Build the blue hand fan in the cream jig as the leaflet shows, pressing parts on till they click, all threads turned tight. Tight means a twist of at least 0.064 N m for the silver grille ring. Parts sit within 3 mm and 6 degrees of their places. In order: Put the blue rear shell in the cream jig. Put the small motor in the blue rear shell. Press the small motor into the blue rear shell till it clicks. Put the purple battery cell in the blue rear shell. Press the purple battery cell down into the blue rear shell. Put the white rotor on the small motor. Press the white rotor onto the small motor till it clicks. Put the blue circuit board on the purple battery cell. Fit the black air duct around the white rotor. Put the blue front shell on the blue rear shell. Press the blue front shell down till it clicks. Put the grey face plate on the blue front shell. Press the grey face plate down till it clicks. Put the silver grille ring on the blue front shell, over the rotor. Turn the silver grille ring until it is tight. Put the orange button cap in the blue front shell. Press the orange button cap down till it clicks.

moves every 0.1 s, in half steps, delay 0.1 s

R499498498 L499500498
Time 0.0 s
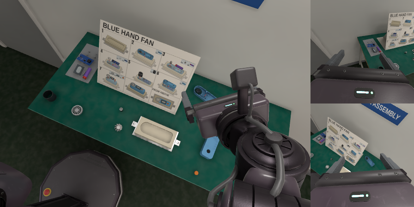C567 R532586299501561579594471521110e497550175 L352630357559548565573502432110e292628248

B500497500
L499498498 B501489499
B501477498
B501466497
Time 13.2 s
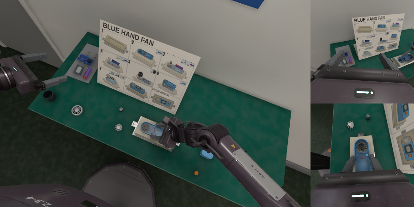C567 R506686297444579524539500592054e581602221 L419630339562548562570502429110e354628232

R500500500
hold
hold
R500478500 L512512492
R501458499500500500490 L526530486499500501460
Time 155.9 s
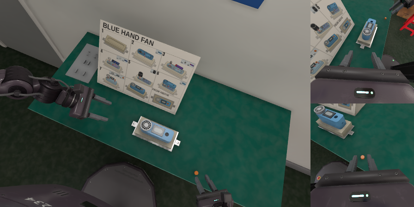C567 R552682250487570571598500518030e576568165 L459663310576565493491500400057e347580289

hold
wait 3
L500500497
hold
hold
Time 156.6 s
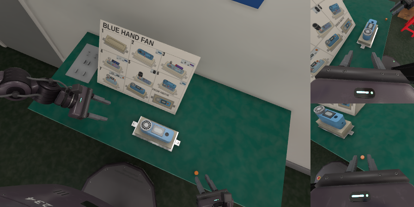C567 R552682251487570571598500518030e576568165 L459663310576565494492500400057e346580288

hold
R496510510
R492522521
R494532525
R495536521
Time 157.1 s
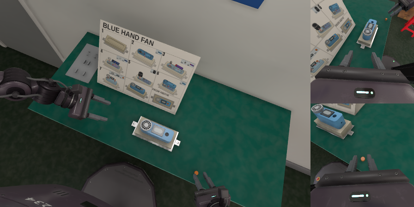C567 R551685254487569571598500518030e578572168 L459663310576565494492500400057e346580288

R496532510
R497522500
R497512497
R499502499
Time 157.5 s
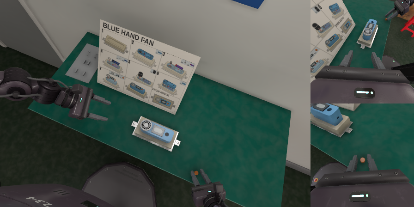C567 R551691256487570571598500518030e581578174 L459663310576565494492500400057e346580288

hold
R500498500500500500480
hold
hold
hold
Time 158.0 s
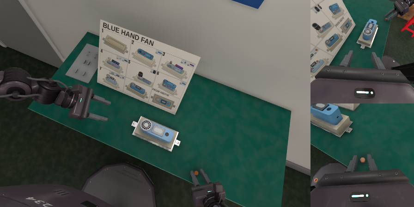C567 R551692256487570571598500518030e581579174 L459663310576565494492500400057e346580288

hold
hold
hold
R499500499500500500495
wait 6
R499478499
R497454500
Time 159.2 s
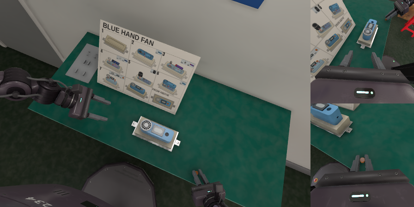C567 R551692256487570571598500518014e581579174 L459663310576565494492500400057e346580288

R490438507501496499500
R480434519501492499500
R465444539500486500500
R449458557501478501500
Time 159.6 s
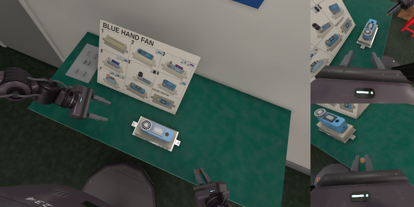C567 R549680258486569570598499521014e578571168 L459663310576565494492500400057e346580288

R437466571501474501500
R432466576500472500500
R427466577500470500500
R429468576500470500500
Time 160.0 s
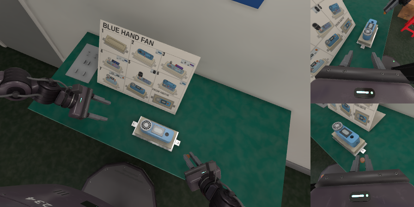C567 R536671273472569567592500538014e581576173 L459663311576565494492500400057e346580288

R436470569500474500500
R443476562500476500500
R458494546500482500500e511528570
R472510529500488500500
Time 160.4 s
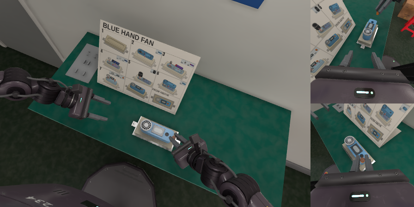C567 R522666289459569559582500557014e585586188 L459663311576565494492500400057e346580288

R487522512
R494528500
R499520499
R500510500
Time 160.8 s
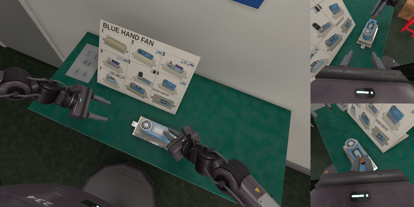C567 R518670293456569557579500561014e586590196 L459663311576565494492500400057e345580288

R500506497
R500502497
hold
hold
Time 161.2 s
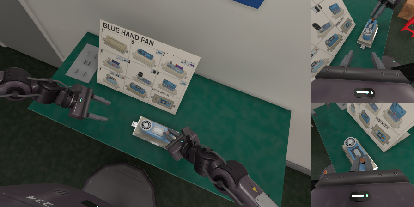C567 R518671293456569557579500561014e586590196 L459663310576565494492500400057e345580288

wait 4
R501498499
hold
R499498499
R499498499
R499500499
R500510497
R502518496
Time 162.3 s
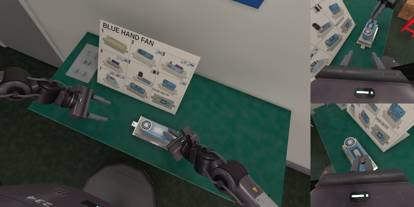C567 R518672293456569557579500561014e586590196 L459663310576565494492500400057e345580288

R501520499
R500516497
hold
R499502499
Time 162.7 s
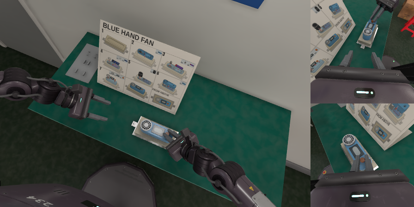C567 R518676293456569557579500561014e586592197 L459663311576565494492500400057e345580288

hold
hold
R500500497
R500502497500500500510
R501502499500500500507
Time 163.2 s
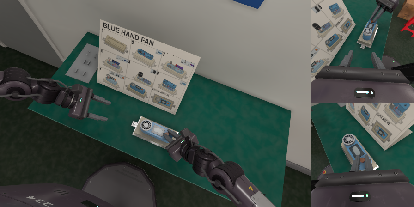C567 R518676293456569557579500561014e586592197 L459663311576565494492500400057e345580288

hold
R499500499
hold
hold
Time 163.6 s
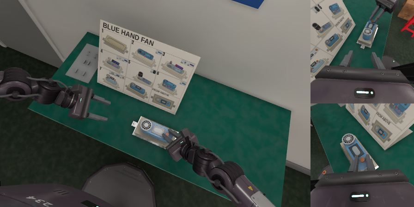C567 R518676293456569557579500561021e586592197 L459663311576565494492500400057e345580288

hold
R500490497
R500484497
R500488500
hold
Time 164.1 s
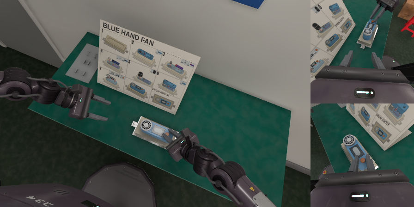C567 R518674293456569557579500561021e586592197 L459663310576565494492500400057e345580288

R499498499
R499498499500500500485
hold
hold
hold
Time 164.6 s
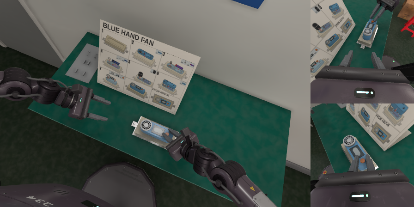C567 R518674293456569557579500561014e586592197 L459663311576565494492500400057e345580288

hold
R500506497
R502512496
R500516494
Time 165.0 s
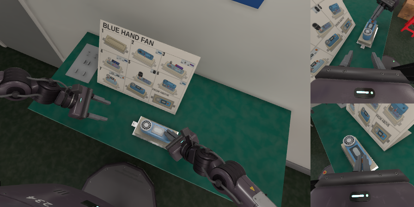C567 R518675293456569557579500561003e586592197 L459663310576565494492500400057e345580288

R503520492
R504526490
R506530489
R504532490
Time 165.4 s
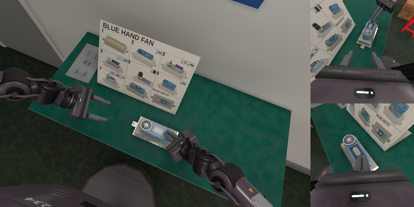C567 R518676293455568559579499561003e586592197 L459663310576565494492501400057e346580288

hold
R504530490
hold
hold
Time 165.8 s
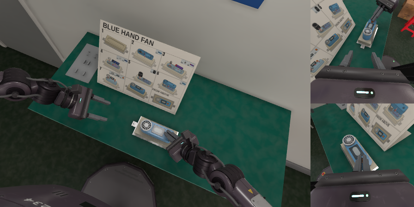C567 R518676293455567559579499561003e586592197 L459663310576565494492500400057e346580288

R503530489
hold
hold
R503512489
